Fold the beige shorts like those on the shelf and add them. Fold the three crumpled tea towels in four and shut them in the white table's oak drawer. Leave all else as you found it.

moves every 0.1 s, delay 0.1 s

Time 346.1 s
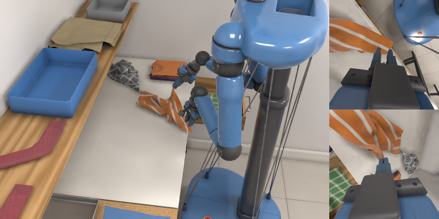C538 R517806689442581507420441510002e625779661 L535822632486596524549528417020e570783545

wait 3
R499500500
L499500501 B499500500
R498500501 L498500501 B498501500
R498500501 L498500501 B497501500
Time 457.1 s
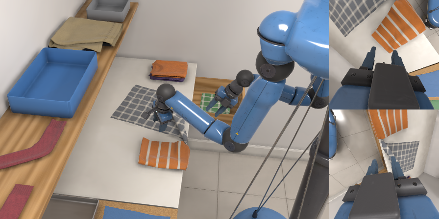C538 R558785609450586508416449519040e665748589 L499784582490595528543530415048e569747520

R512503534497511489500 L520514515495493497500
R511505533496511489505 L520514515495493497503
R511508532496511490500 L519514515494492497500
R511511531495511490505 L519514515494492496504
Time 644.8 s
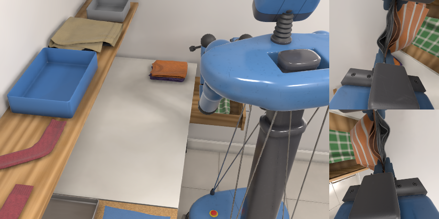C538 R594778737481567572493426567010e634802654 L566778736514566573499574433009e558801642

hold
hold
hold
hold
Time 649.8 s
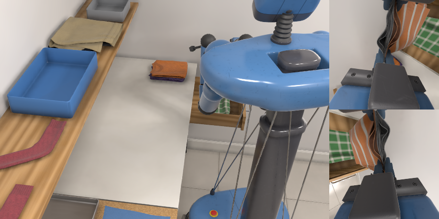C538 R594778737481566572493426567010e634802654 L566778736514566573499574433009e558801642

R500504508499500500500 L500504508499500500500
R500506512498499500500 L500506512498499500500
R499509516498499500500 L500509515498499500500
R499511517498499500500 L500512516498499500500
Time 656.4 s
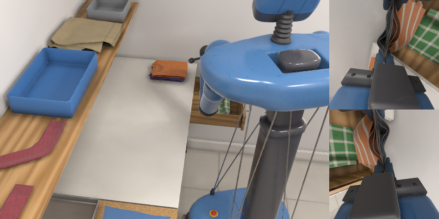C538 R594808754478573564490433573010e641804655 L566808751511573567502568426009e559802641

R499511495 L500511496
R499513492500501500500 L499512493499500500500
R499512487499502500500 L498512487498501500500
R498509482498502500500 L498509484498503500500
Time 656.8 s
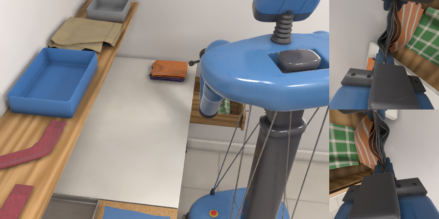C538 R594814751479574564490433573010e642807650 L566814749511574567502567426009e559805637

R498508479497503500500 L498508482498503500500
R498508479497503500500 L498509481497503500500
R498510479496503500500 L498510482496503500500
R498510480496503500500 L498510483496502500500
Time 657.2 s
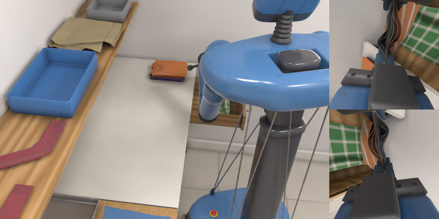C538 R593817742481576562493436576010e643809645 L565818741514576563499564423009e558808631

R498511480496502500500 L498511483496502500500
R498512481496502500500 L498511483496503500500
R498512482496503500500 L498512484496503500500
R498512482496503500500 L498512484496503500500
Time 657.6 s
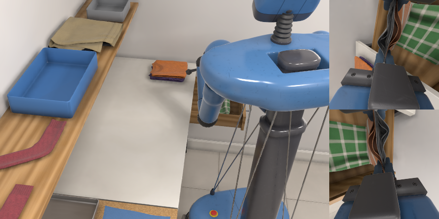C538 R592823733484579559496440580010e644811640 L564823734517580558496560420009e557810626

R498512482496502500500 L498512484496503500500
R498513482496502500500 L498513485496502500500
R499513483496502500500 L498513486496502500500
R499512485496502500500 L499512487497502500500
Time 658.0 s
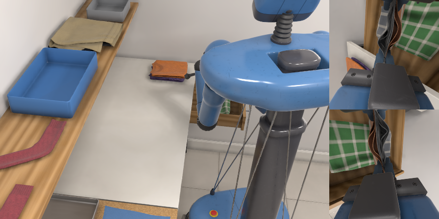C538 R591828727485582555499444583010e645812637 L563827728518582554493556417009e556811623

R499509489497502500500 L499509490498502501500
R499506493 L499506493498501501500
R499503496499501500500 L500503496
hold
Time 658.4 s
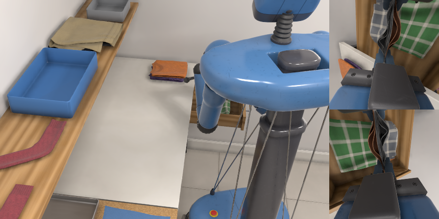C538 R590832722487584552501447585010e646813634 L563832723519584550491552415009e556812620

hold
hold
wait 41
R500502497499500500500 L500502498499501500500
R500504495 L499504496
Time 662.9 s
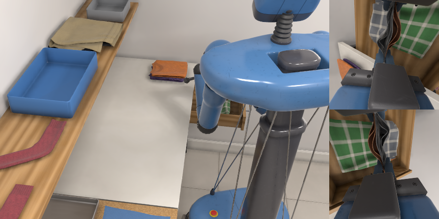C538 R590832721487585552501448586010e646813634 L563832723519585550491552415009e556812619

R499507492498501500500 L499507493498501500500
R499509490497502500500 L499509491497501500500
R499511488497502500500 L498511490497502500500
R499512487497502501500 L498512489497502500500
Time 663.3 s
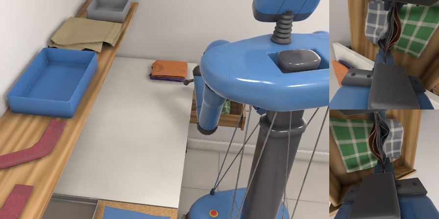C538 R590836717488586549503451587010e647813632 L562836719520586546489549414009e556813617

R499512487497502501500 L499512488497502500500
R499512487497502500500 L499512489497502501500
R498512487497502500500 L499512489497502501500
R498512488496501500500 L499513488497501500500
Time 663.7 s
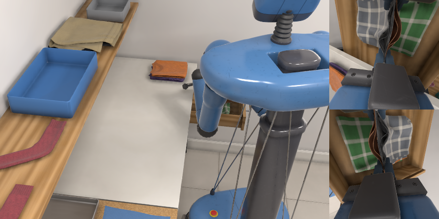C538 R589842711489588546506455589010e649814629 L562842714521588542486545412009e556814614

R499513488496501501500 L498513488497501500500
R499513488497501501500 L498512489497501500500
R499512488498501500500 L499511490497501500500
R499510490498501500500 L499510491498501501500
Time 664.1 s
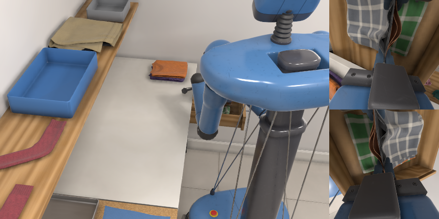C538 R588847707489590542507458591010e650815628 L561847710521590539485542410009e556815611

R499508492 L499508492498501501500
R499506494498500500500 L500506494
L500503497
hold
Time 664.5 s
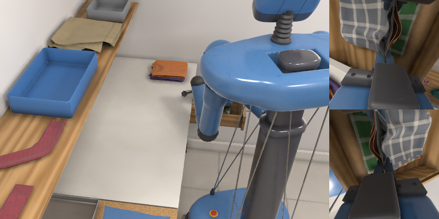C538 R588850704489591540507460592010e651815626 L561850707521591536484540410009e556815608

hold
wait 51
R500500499500500500518 L500500500500500500519
hold
hold
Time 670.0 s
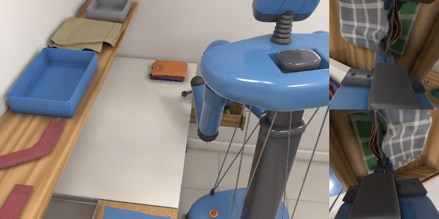C538 R588850703489591540507460591010e651815626 L561850707521591537484540410009e556815608

hold
hold
hold
hold
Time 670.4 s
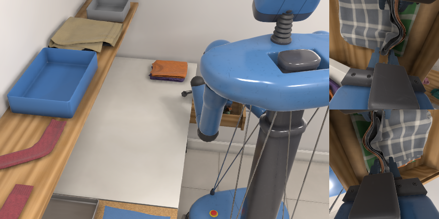C538 R588850703489591540507460592028e651815626 L561850707521591536484540410028e556815608

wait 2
R500499498 L500499498
R500498496500500500503 L500498496500500500503
R499497494 L499497493
R499496492500500500504 L499495492500500500504
R499492491501500500500 L499492491
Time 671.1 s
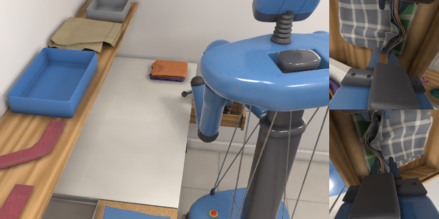C538 R588849702489591540507460592028e652815625 L560849706521591536484540410028e557815607

R499487491501500500503 L499488491
R499484492501500500500 L499484491501500500500
R499482492 L499482492
R499481493501500500500 L499481493501500499500
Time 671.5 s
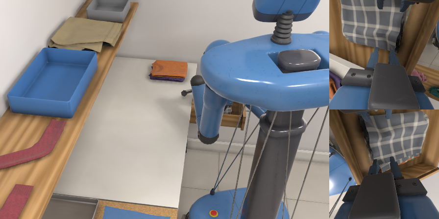C538 R587843698489590542507459591034e652815624 L560843701521590537484541410032e557816604

R500479494 L500479494501500499503
R500477495501500500500 L500477495501500500500
R499474497 L500474497501500500500
R500472500502500500500 L500472500502500500500
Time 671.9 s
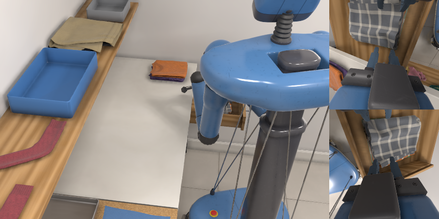C538 R587834695489590543507458590034e650815625 L560834699522590539484543411032e556816605

R500471503502500499497 L500471503502500500500
R500471504502500499500 L500471505501500500496
R501472506 L501472506501500500495
R501477506501500500500 L501477506502500499500
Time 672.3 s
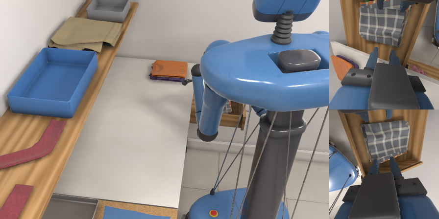C538 R587823696489589545507455589031e646814628 L559823700521589541485544412035e556815610

R501484504 L501484505
R500491502 L500491502
hold
hold
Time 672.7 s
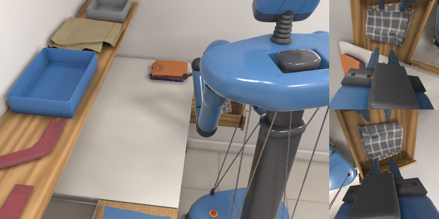C538 R587815698489588546507455589031e643813631 L560815702522588542485546413030e555814615

hold
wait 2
R505500500501498499497 L498499500500500501500
R511500501502495499500 L494498500501499502500
R518500502503491498500 L490496499502497503500
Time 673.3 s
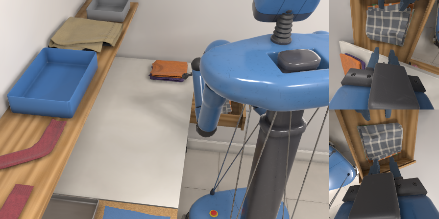C538 R589815698489588547504454588031e645813630 L559815702521588543485546413030e555814615

R524500503504488497500 L488495499503497503500
R529501504504486497500 L485495499504496503500
R531502505504486497485 L483494499504496504500
R532503506505485496500 L482493499503496504500
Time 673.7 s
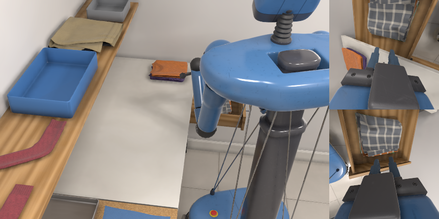C538 R600816700483586548486449585021e654816625 L553813701515586548487550414030e554814613

R532504506505485496495 L481494499503496504500
R533506507504485497500 L481493499504495503500
R534507508504485498500 L480493499504493502500
R536511510503485500500 L479492499503491501500
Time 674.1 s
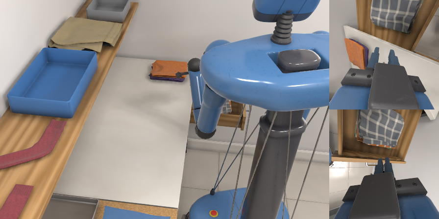C538 R612818702477584549467446577008e661816619 L546810701508585553490553416030e554814612

R538516512503484501500 L478491499503490501500
R538520513503484501500 L478492499504490501500
R535522514503485501492 L478492499504490500500
R529524513502486501500 L478492499503490500500
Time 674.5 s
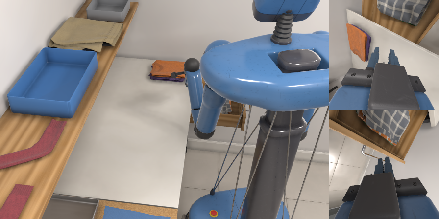C538 R631826708463581545449442563008e664817612 L535806701498581558502558419030e552814611

R522527512502487501500 L479493498503490500500
R516532512502489501500 L480495497503491501500
R513535511501491500500 L481495496503491501500
R509534509501492500500 L485496497503492501500
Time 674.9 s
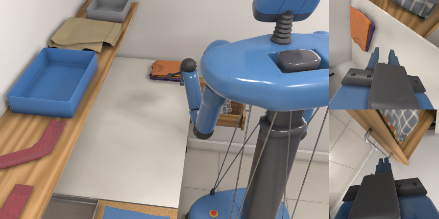C538 R639837712454579540440439552000e664817613 L527804700490579561512561422030e551814611

R505532507501493500500 L490497498503494501500
R500528504 L495498499502496501500
R497523503
R494519502500500500500
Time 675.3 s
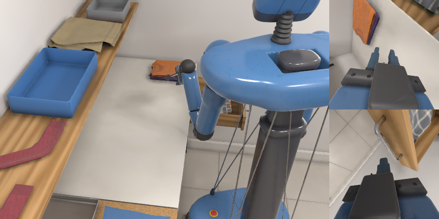C538 R641851715450579536436438545000e664817615 L522803699484576563519565426030e551815610

R492516502
R492511502
R494506501
R497502500
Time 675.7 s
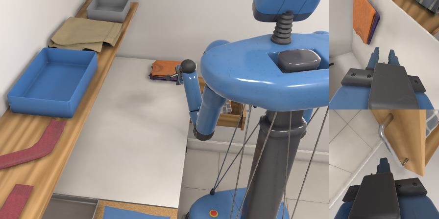C538 R638858717449579536436438545000e664817615 L522803699483576563519565426030e552815610

hold
hold
R499500500
R497500500
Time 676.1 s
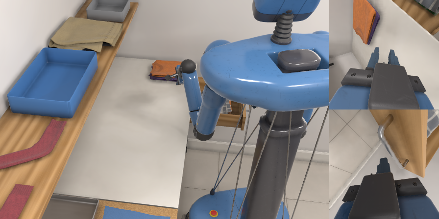C538 R637859717450579536436438545000e664817615 L522803699483576563519565426030e552815610

R495500500
R493499501
R491499501
R490500501
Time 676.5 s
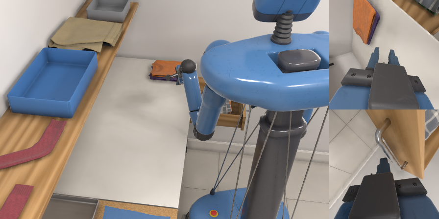C538 R635858717450579536436438545000e664817615 L522803699483576563519565426030e552815610

R488500501
R486499502
R482499502
R480499503
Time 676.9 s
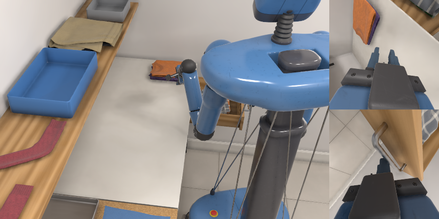C538 R630859717450579536436438546000e664817616 L523802699483576563519565426030e552815610

R478499503
R477499503
R476499503
R474499503
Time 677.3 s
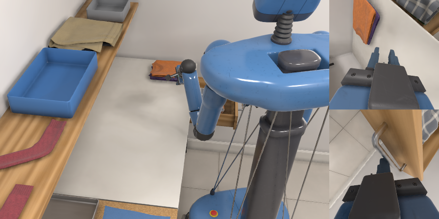C538 R621859719450579536436439545000e663817618 L522802699483576563519565426030e552815610

R472499503
R471499503
R470499503
R468499503
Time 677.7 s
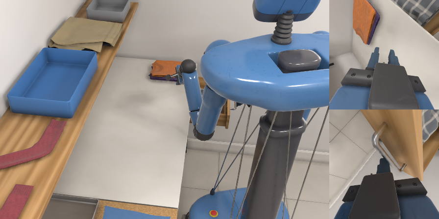C538 R609859720450579536435439545000e661816622 L522802699483576563519565426030e552815610

R467498503
R467498503
R467498503
R467498503
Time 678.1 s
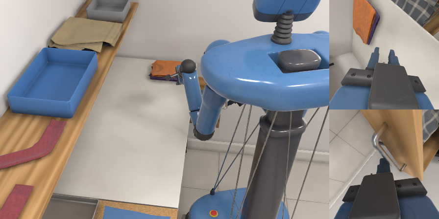C538 R597859722450579536435439546000e659816626 L522803699483576563519565426030e552815610

R468498503
R469498503
R469498503
R470498502
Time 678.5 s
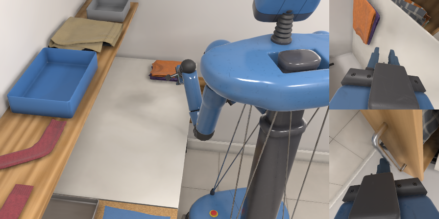C538 R583859724451579536435439546000e652814633 L522802699483576563519565426030e552815610

R471498502
R473498502
R476498502
R478498501
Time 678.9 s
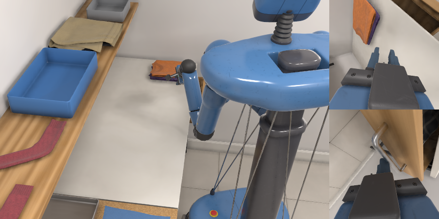C538 R573859725450579536436439546000e648812637 L522803699483576563519565426030e552815610

R479498501
R480498501
R482498501
R485498500
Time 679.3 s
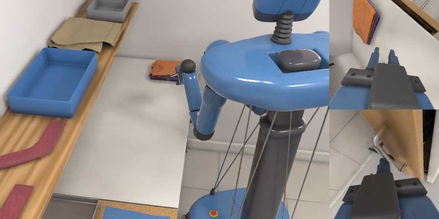C538 R565859726450579536436439546000e643810641 L522803699483576563519565426030e552815610

R488498500
R491498500 L500500499
hold
R496498499
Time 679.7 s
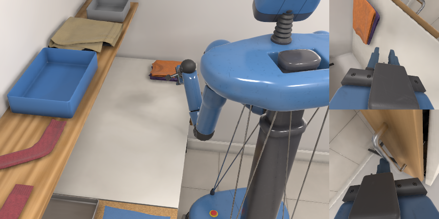C538 R562859727450579536436439546000e641809642 L522803699483576563519565426030e552815610

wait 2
R494498499
R492498500
R491498500
R491498500
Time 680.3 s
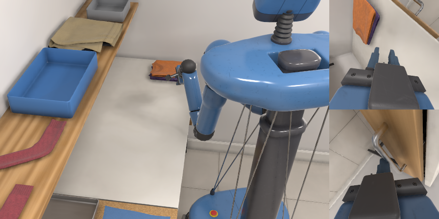C538 R560859727450579536435439545000e640809643 L522803699483576563519565426030e552815609

R492498499
R493498499
R493498499
R494498499
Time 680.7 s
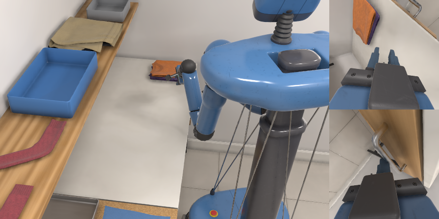C538 R558859727450579536436439546000e639808644 L522803699483576563519565426030e552815609

R495498499
hold
hold
hold
R495498499
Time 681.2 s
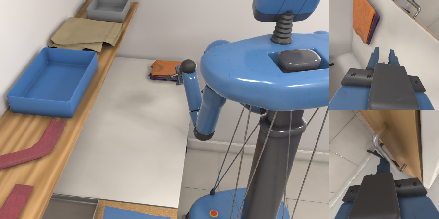C538 R558859727450579536436439546000e638808644 L522803699483576563519565426030e552815609

R494498499
R494498499
hold
hold
hold
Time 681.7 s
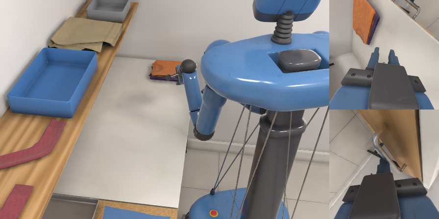C538 R557859727450579536436439546000e638808645 L523803699483576563519565426030e552815609

R494498499
R492498499
hold
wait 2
R495498499
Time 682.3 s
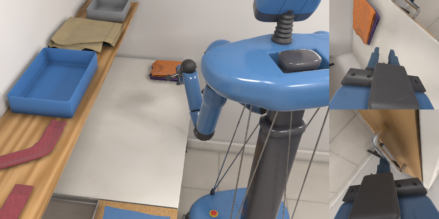C538 R557859727451579536435439546000e638807645 L523803699483576563519565426030e552815609

R497498499
R502498499
R507498498
R513498497
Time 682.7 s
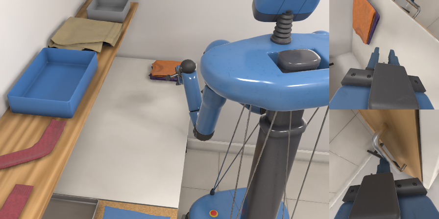C538 R558859727450579536436438545000e639808644 L522803699483576562519565426030e551815609

R518498497500501500514 L501499500500500500509
R520494495500503500500 L502499501500501500500
R521488492500505500527 L503498501500501500517
R523480488499506500500 L504496500501501500500
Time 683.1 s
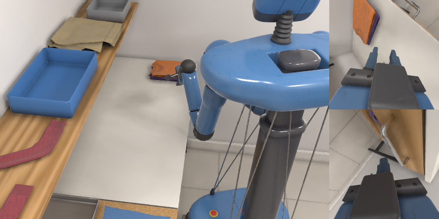C538 R566857725451579538437438547000e643810640 L523802699484576563518565426044e551815609

R524474485500506500540 L506495500501502500508
R525471484500506500500 L507495501501502500500
R525471484500506500525 L508495502501502500508
R526472485500508500500 L509495502501503500500
